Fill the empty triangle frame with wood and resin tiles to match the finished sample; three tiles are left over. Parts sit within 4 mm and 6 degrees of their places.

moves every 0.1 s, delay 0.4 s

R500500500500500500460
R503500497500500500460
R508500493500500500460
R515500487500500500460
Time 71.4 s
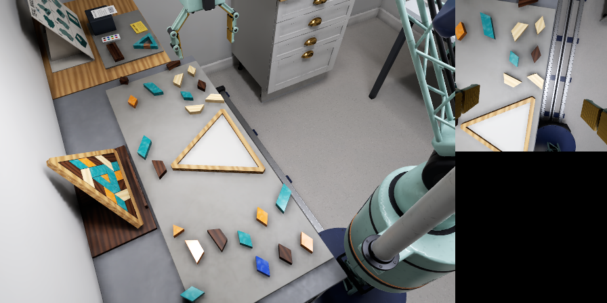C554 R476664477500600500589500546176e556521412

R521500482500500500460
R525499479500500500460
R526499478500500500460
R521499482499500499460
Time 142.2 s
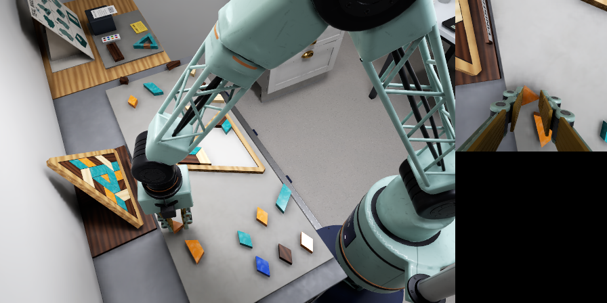C554 R459712342499600500597501522031e533537344

R517494545502481499500
R517496545502481499500
R517497545502481499500
R517498545502481499500
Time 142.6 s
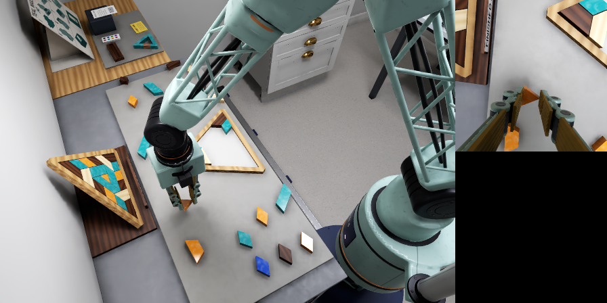C554 R466706362499600498585502553031e542531356

R517499544502481499500
R516500545502481499500
R516501545502481499500
R517502545502481500500
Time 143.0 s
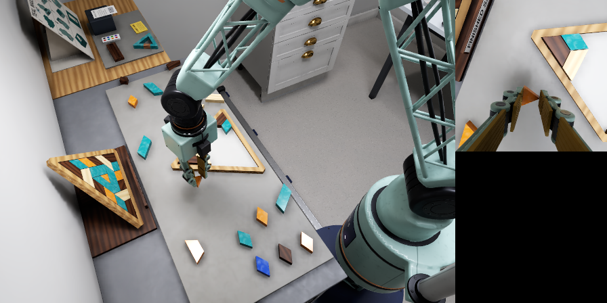C554 R473705381499600498566502575031e547529366

R517504545502481500500
R516505544502481499500
R514508538502481499500
R511510530503481499500
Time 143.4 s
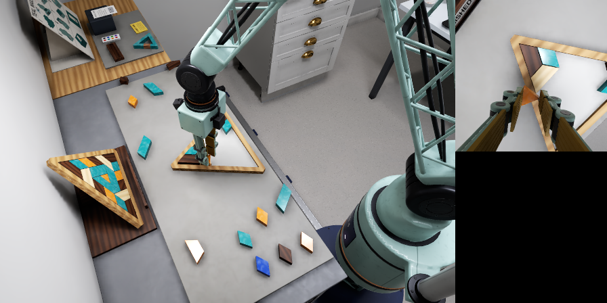C554 R480705400499600498542502591031e551529377

R506510518503485500500
R502509507502489500500
R500506501
R500503500501498499500
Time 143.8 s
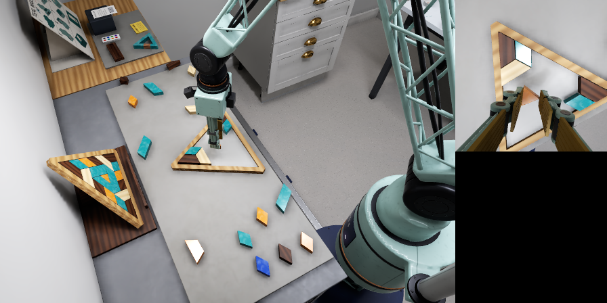C554 R486708417499600498514502599031e552531386

R500500500
hold
hold
R500503500
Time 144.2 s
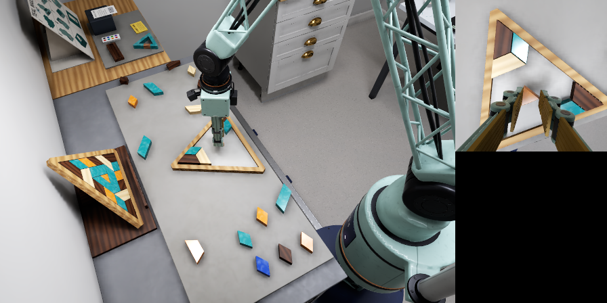C554 R487711419500600500504500600031e550532387

R501505500
R501506500500501501500
R500505500
R500505500
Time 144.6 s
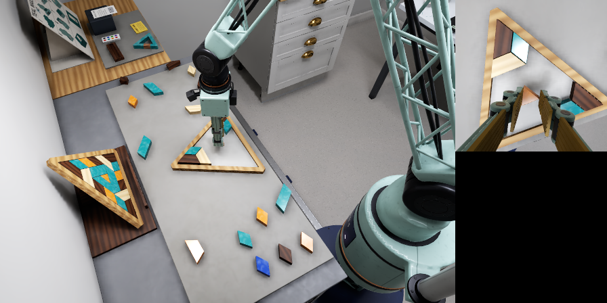C554 R487711419500600500504500600031e550532387

R500505500
R500505500
R499505500
R499505500
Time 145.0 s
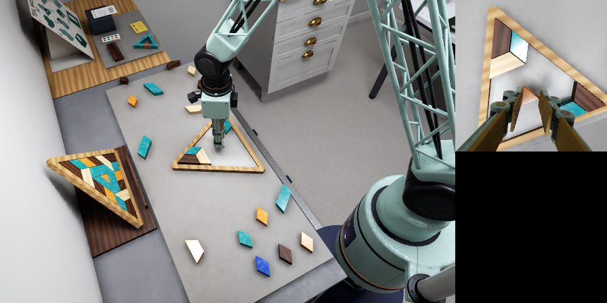C554 R487713419499600500505500600031e549533388

R500505500
hold
R500501500500500500510
R500500500500500500507
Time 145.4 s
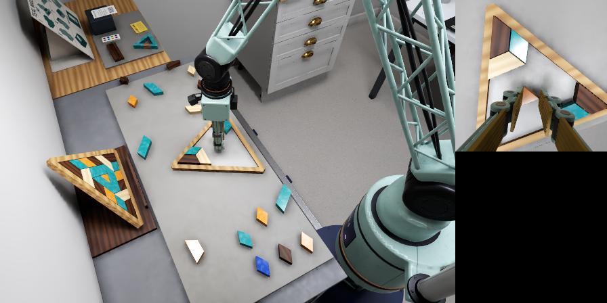C554 R487716419500600500505500600031e547534389

hold
hold
hold
hold
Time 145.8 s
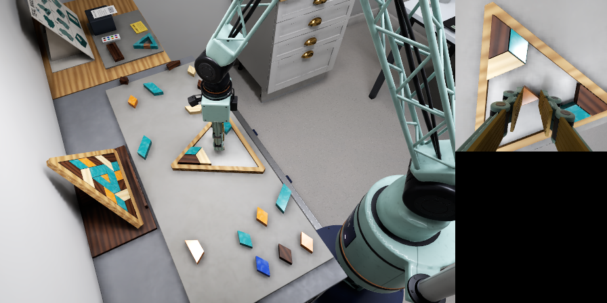C554 R487717419499600500505500600037e547534389

R500493500
R498487501500500500511
R490482506500503500500
R480481513500506500500
R469484520500508499500
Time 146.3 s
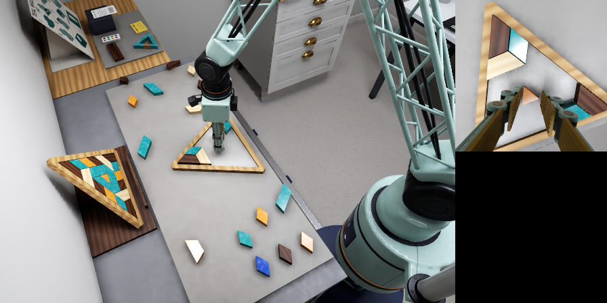C554 R487716419500600500505500600039e547534389

R460488526500508499500
R455493529500508500500
R456495529500508501500
R455496529501508501500
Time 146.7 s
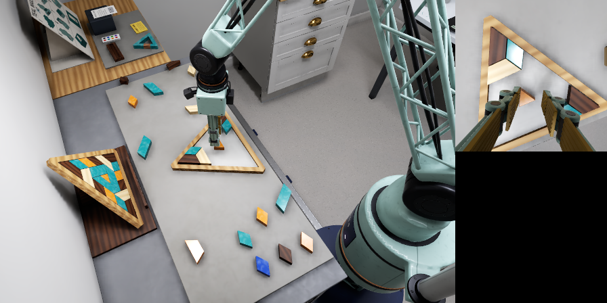C554 R481708422499600500511500599050e548534389

R454498529501508501500
R455498529501508501500
R455499529501508502500
R454501529501508502500
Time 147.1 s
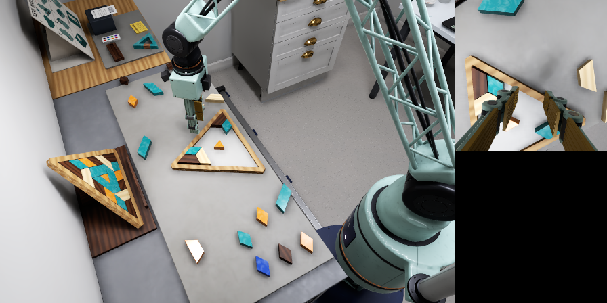C554 R462705434501600499523501597050e538542395

R454501529501508502500
R454502530502507502500
R455503529502507502500
R455504529501508502500
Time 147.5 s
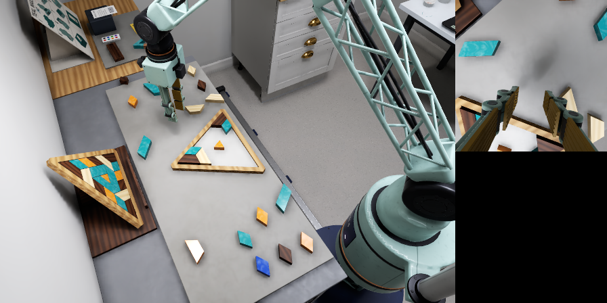C554 R443703446502600499534501594050e526554402

R454506529501508502500
R454507529502508502500
R455509528502508502500
R463511524501508503500
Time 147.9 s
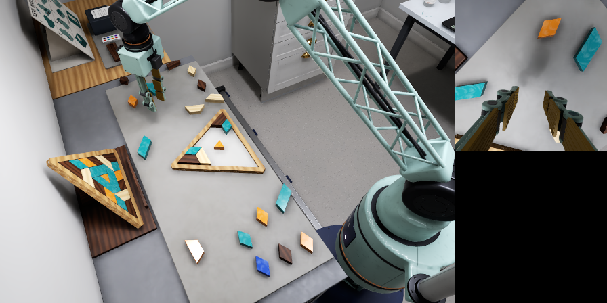C554 R426704457502600499543500590050e517565408

R471513519501507503500
R483512511502506503500
R492511504502505502500
R498506501
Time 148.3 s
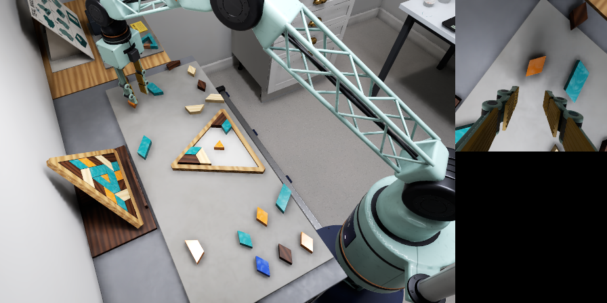C554 R405706470502600499555500584050e502592417

hold
hold
hold
R500508500
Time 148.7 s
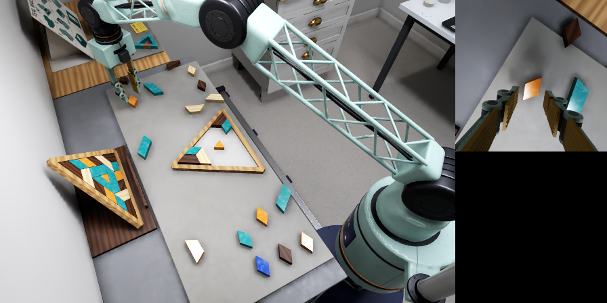C554 R399710474501600500562500579050e499598419

R501515500
R502518500
R501513500
R500508500
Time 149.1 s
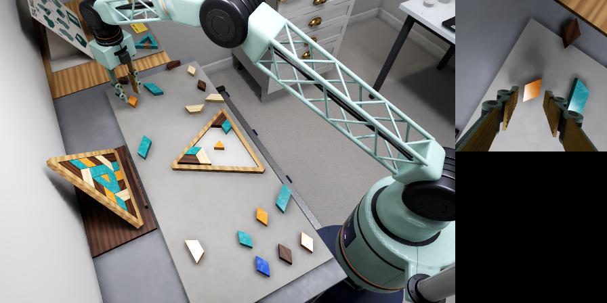C554 R398711474500600500562500579050e499598419

R500505500
hold
R500501500
R500501500500500500473
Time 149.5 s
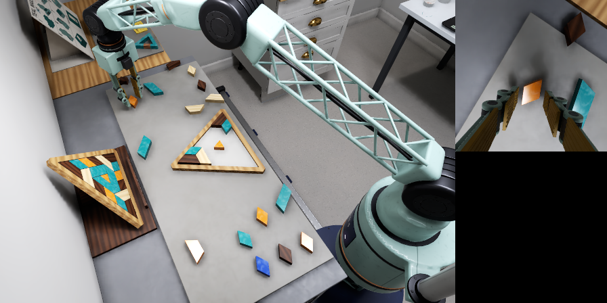C554 R399717474500600500562500579050e498599419

hold
R500500500
hold
hold
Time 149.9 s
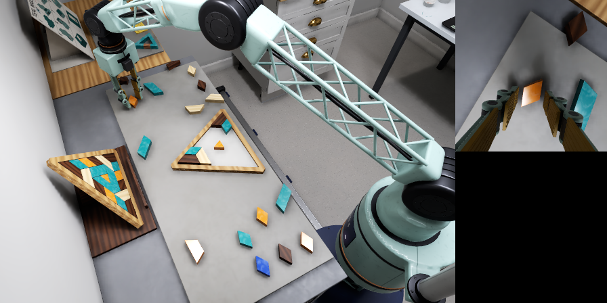C554 R399718474500600500562500579050e498599419

hold
hold
hold
R500494500
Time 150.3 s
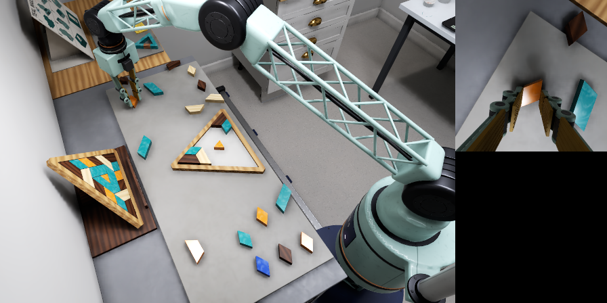C554 R399718474500600500562500579032e498599419

R502487499500501500500
R510480495500502500500
R520479490500504500500
R532481485500505500500
R540486482499505499500
R544490480499505499500
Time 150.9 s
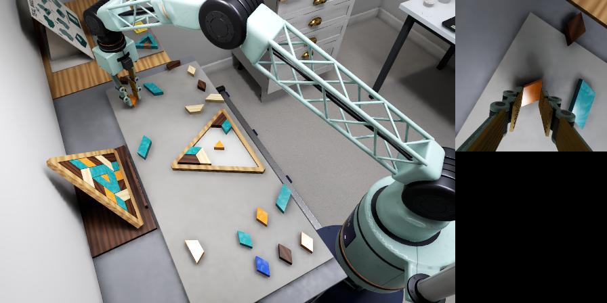C554 R400715474500600500562500578032e500595418

R545491479499505498500
R546493479499505498500
R545494480498504498500
R545496480498504497500
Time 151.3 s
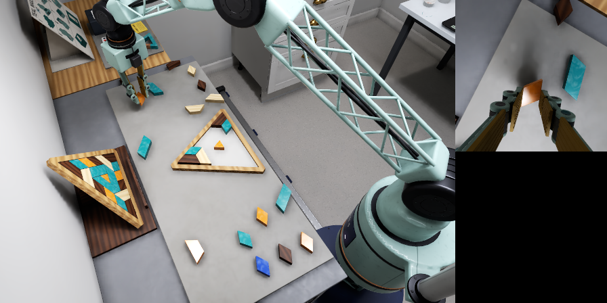C554 R412709468498600501567500574032e508579414

R545496479498505497500
R545498479499505497500
R545498479499505498500
R544498479499505498500
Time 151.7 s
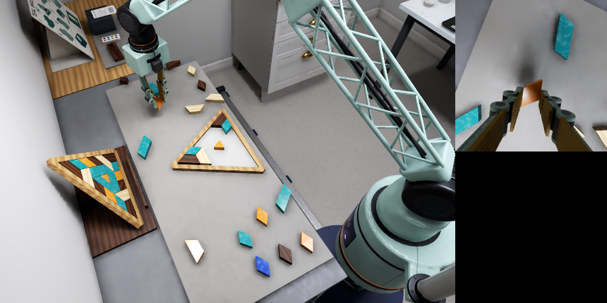C554 R434706458497600501573501569032e525558407

R545498480499505498500
R545500480499505498500
R545501479498505498500
R544501479498504498500
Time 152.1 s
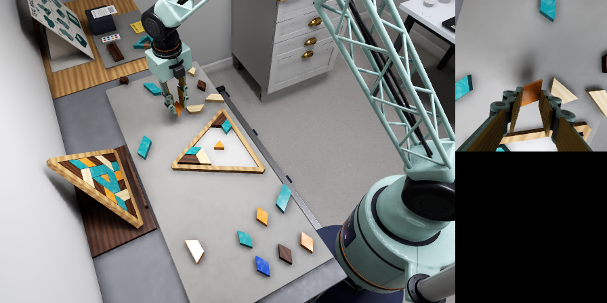C554 R453705449498600501578501563032e536545401

R544501479499504498500
R545503479499505498500
R544505480499505498500
R538507483499505498500
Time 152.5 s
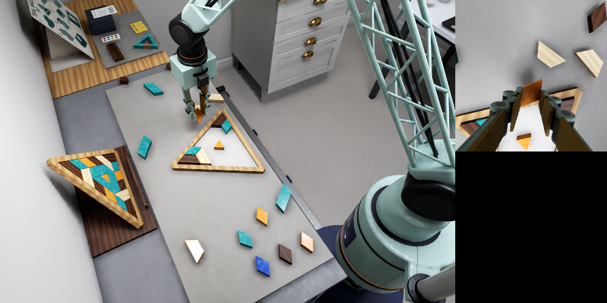C554 R470705442498600501582501558032e545538397

R529508487499505498500
R517509492499504497500
R507509497499502498500
hold
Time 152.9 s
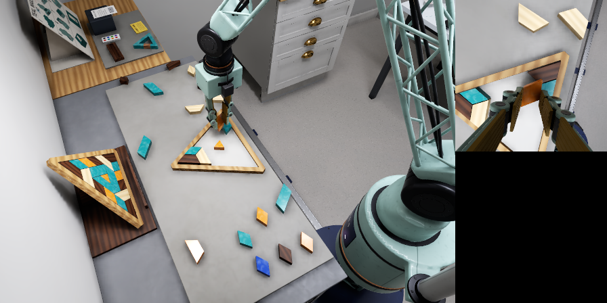C554 R492707432498600501586501551032e557530392

hold
hold
hold
R500501500
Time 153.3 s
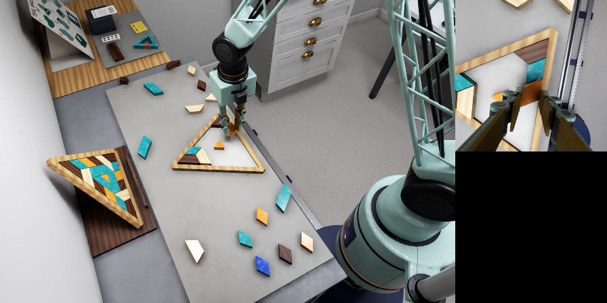C554 R498710429500600500588500547032e557530392

R500503500500501500500
R500504500
R500505500
R500505500
R500505500
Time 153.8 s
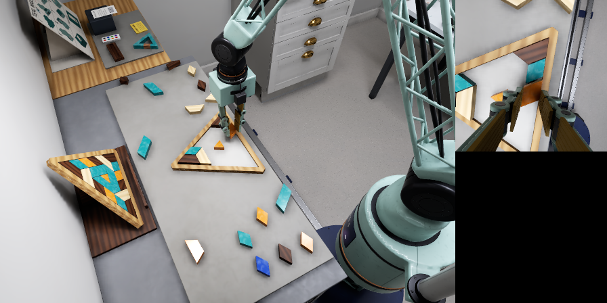C554 R498710429500600500588500547032e557530392

R500504500
R500505500
R500505500
R500505500
